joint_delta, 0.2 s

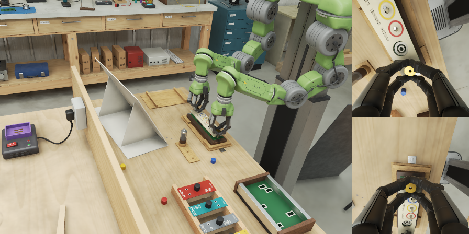R joints -18 -23 66 69 121 147 -48, 437 -83 69, 0 1 -100, -99 -11 0, 0, tips 19 -4 145, 18 5 146, -18 5 147, -18 -4 146. L joints -14 -27 71 68 57 -144 46, 434 111 69, 0 0 -100, -90 43 0, 0, tips 19 2 146, 18 -7 146, -18 -4 146, -18 5 146. Torso joints 754. Base. Camera 1110 1011 837, -38 -75 -54, -91 41 8

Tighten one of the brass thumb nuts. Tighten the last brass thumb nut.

R498531438551459548769501t500531477i500457464m500455462r500543464 L501524454540532463223500t499471478i500543465m500541466r500457465 B500500500
